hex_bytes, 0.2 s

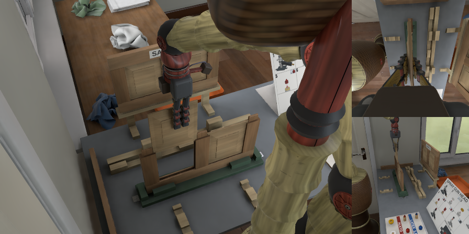R -18 699 657, 0 100 -1, -36 1 93, 12. Camera 1841, -3 72 69, 100 4 0

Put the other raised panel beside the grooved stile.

7FA7F88C5820801800FE1
